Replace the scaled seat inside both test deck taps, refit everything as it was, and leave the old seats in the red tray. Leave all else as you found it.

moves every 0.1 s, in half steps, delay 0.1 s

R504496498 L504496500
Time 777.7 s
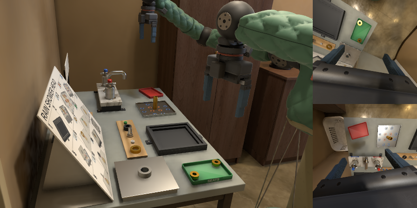C522 R489545572500600500551500414110e578544643 L545562402500600500551500414110e633525313

B502501495
B506502484
L502498498 B511503469
R500498500 B516504455
B521506443
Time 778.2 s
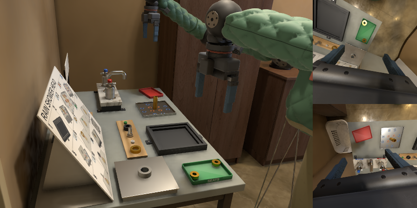C522 R493545583500600500545500411110e584544647 L538562410500600500545500411110e623525314

B524506436
B526506431
B525506433
B523506435
L504496498 B520505443
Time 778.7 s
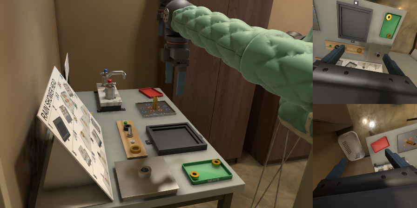C522 R510545617500600500524500403110e616544660 L516562438501600500524500403110e574525328

B516504456
B511503469
B505502485
hold
hold
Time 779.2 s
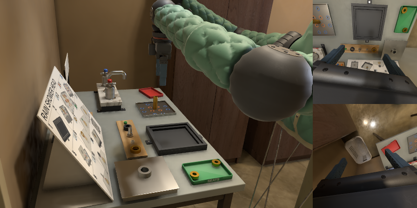C522 R526545637500600500510500400110e637544664 L505562459500600500510499400110e547525341

hold
hold
hold
hold
hold
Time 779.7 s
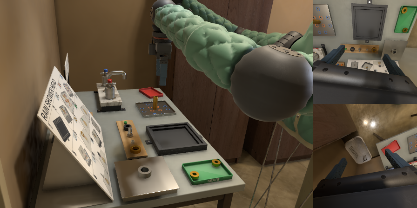C522 R526545637500600500510500400110e637544664 L506562460500600500510500400110e547525341

hold
hold
hold
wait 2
R502498498
hold
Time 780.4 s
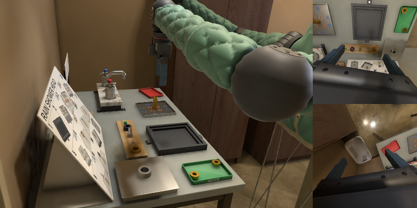C522 R526545637500600500510500400110e637544664 L506562459500600500510500400110e547525341

R502498498
R502498498
R502500500
R502500500
R502500500498502500500
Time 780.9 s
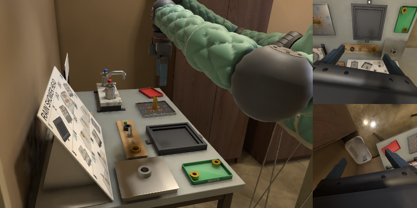C522 R526546637500600500510500400110e637544664 L506562459500600500510500400110e547525341

R502500498
R500502498
R500502500e490500499 Le493506510
R500502500e492502499
R500502500498500500500e490500497
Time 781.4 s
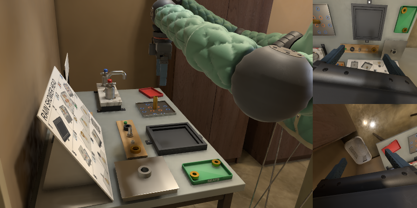C522 R525547638500600499509499400110e637545664 L506562459500600500510500400110e547525341

R500504500498502500500
R500504500
R500506498498500500500
R498506498498500500500e490500497
R498506500
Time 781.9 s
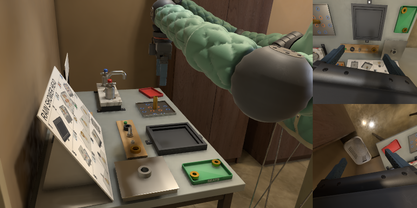C522 R524550638501600497508497400110e637547664 L506562459500600500510500400110e547525341

R498506500498502500500
R498508498
R498506498498500500500e490502499 Le493504512
R498506498e490502499
R496508498498500502500e492498499
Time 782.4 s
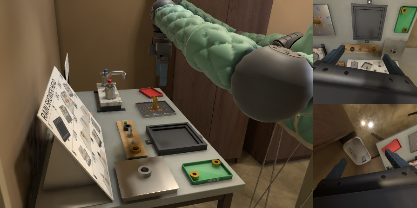C522 R523552638501600496507496400110e636549663 L506562459500600500510500400110e547525341

R494510496e492496499
R494508496498500500500e484498497
R494510496e484500497
R494510496498500500500e488496499
R494514496e488498499
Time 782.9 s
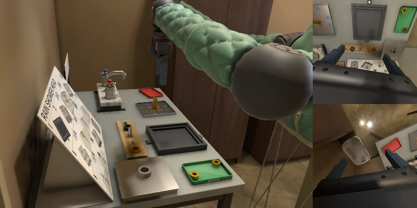C522 R521556638501600494507494400110e634552663 L506562459500600500510500400110e547524341

R492508493498500500500e486492499
R492508493e488490499
R493512491498500500500e488492499
R491508491e486488499
R491508491498500500500e486488499
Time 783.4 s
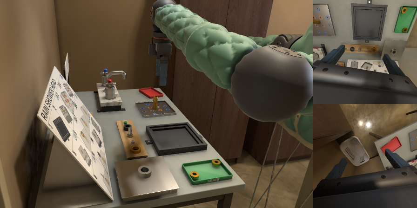C522 R518560637501600492507492401110e631556662 L506562459500600500510500400110e547525341

R491508489e492482501
R491508489498498502500e492482501
R491508489e488488499
R491508487498500500500e486488499
R491508487498500500500e486488499
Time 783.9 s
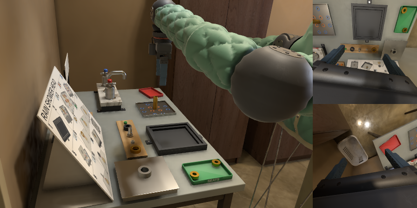C522 R514563634501600490508490401110e628558661 L506562459500600500510500400110e547525341

R489508487498498500500e480494497
R489504487e480494497
R489506487500498500500e480496497
R491504487e474506494
R489504485500498502500e470516492
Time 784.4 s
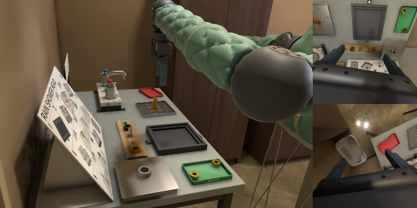C522 R509566631502599489509489401110e625555661 L506562459500600500510500400110e547525341

R487504485e472520492
R487502487e465522490
R487502485500498500500e465520490
R487502485e465518490
R487498485e465518490
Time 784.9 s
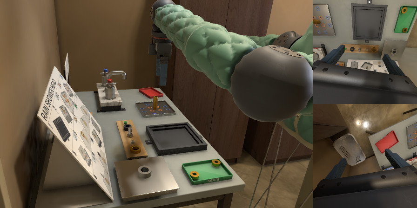C522 R504567627502599489511489401110e621554660 L506562459500600500510500400110e547525341

R487498485500498502500e465516490
R487498485e465512490
R487498485502498500500e467512490
R487496485502498500500e467510490
R487496485502498500500e467508490
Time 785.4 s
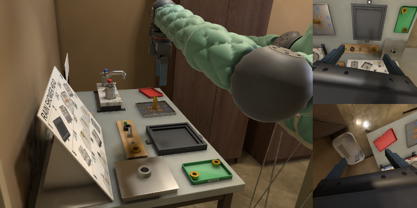C522 R500568624502599490512490401110e616554659 L506562459500600500510500400110e547525341

R487496487502498502500e467506490
R487494487502498502500e472500492
R489494487502498500500e472498492
R489492487502498500500e469502490
R489492489e471504490
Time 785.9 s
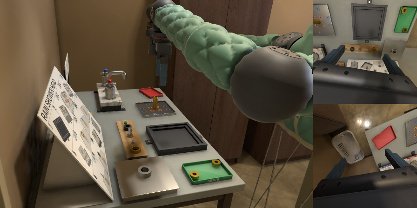C522 R496567620502600492514492401110e611551658 L506562459500600500510500400110e547525341

R491492489502500502500e476500492
R491492489e476500492
R491492489502498500500e471500490
R491492489504498500500e471500490
R491492491e476494492
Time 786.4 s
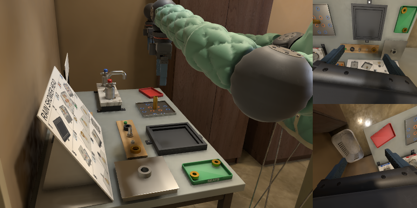C522 R492566618502600493515493401110e608549657 L506562459500600500510500400110e547525341

R493490491e476494492
R494488494502498500500e478496493
R494492494504498500500e478496493
R494492494e478494493
R494490494502500502500e480500493
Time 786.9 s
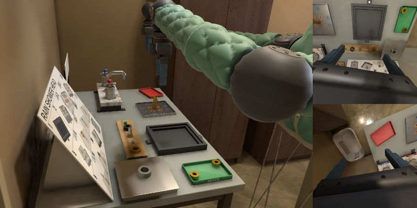C522 R490565616501600496516496401110e605546656 L506562459500600500510500400110e547525341

R496490494502500502500e478496493
R496492494502500500500e480498493
R496490496502500500500e478496493
R496492496502500500500e480496493
R498490496e480500493
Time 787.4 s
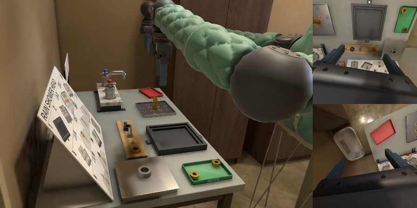C522 R488564615501600498516498401110e603544655 L506562459500600500510500400110e547525341

R498492496502500500500e480500493
R498494496e486498495
R498492496502498502500e486494495
R500492498
R500494498502500500500
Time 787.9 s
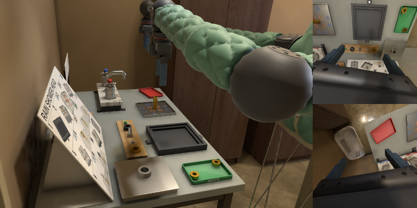C522 R487562615500600499517499401110e602542655 L506562459500600500510500400110e547525341

R500494498
hold
hold
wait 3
R502494496
R504492496
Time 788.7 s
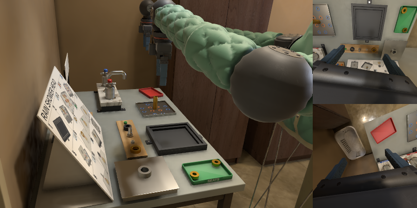C522 R486562615500600500517500401110e601542655 L506562459500600500510500400110e547525341

R504492496
R504494496
hold
hold
R502496498500500500460 L502498496
R494498494500498500460 L507498488
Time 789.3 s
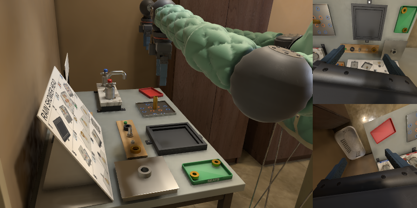C522 R487562614500600500517500401110e601542655 L506562459500600500510500400110e547525341

R483500485500498500460 L512498477
R468504474500498500460 L515496457
R454504465500496502468 L520496437
R439506456e424504465 L530498414
R427506451502496500500 L537498396e555510422
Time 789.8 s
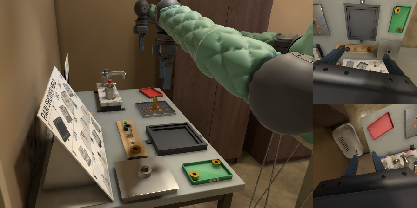C522 R478563608500600499519499402040e594543651 L509562448500600500510500400110e552526333

R421506447502496500500 L540498384e568508412
R423508447 L542496385e572512417
R423512449500498502500 L544498383e580518415
R425508449500496502500 L540496386e581514423
R425510449 L540496384e587516426
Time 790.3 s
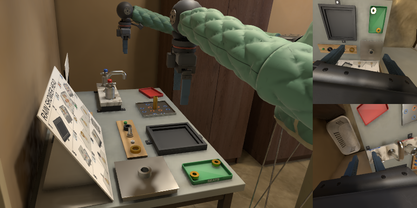C522 R458566596500600500522500402040e573543639 L519562420500600500509500400110e573529308

R425512449500496502500 L542498381e595514428
R433510453500496502500 L542498379
R450508465502496500500 L542498385
R468510476 L542498385
R481508485500498502500 L542498385e603510453
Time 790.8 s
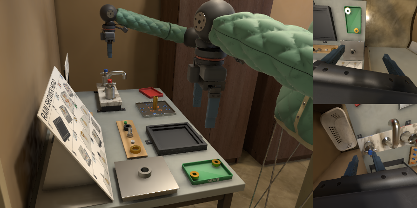C522 R438570582501600500526500403040e556544625 L531562385500600500509500400110e603532288

R492504495500498502500 L542496383
R500498500 L540496386
L538498388
L535498398
L530498418
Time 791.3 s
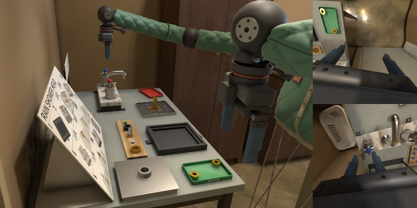C522 R436571581500600500527500404040e553545622 L543562354500600500510500400110e635536276

L523498433
L515496459
L510496477
hold
L504498498
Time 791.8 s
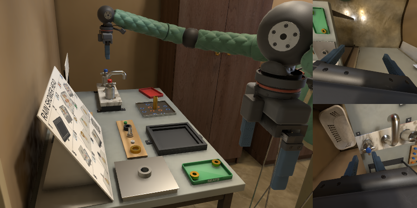C522 R436572581500600500527500404040e553545622 L547562340500600500510500400110e650537274

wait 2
L502496502
hold
R502498502 L502494504
R502498504
R504498504
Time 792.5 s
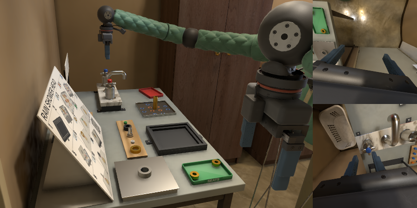C522 R436572581500600500527500404040e553545622 L547562340500600500510500400110e650537274

L504496502
hold
L502496500
R500502498
R497518490
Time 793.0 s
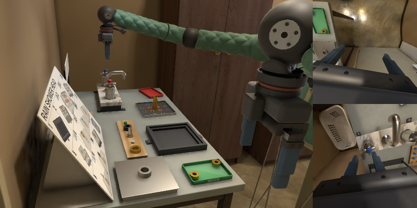C522 R436572581500600500527500404040e554545622 L547561341500600500510500400110e650537274

R493532484
R493542482
R495546486
R498544494
R502538500
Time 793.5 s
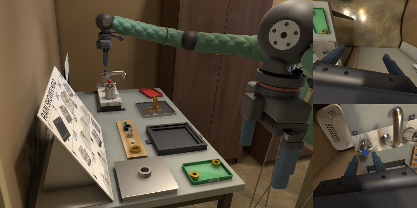C522 R434581577500600500527500404040e552549620 L547562341500600500510500400110e650537274

R504526502
R502514502
hold
hold
hold
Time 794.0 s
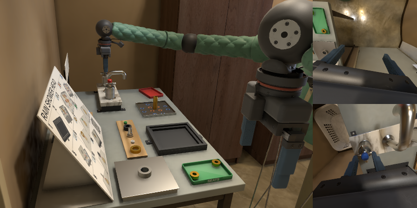C522 R434588577500600500527500404040e552552620 L547561341500600500510500400110e650537274

R504498500500500500460
hold
hold
R502496502
hold
hold
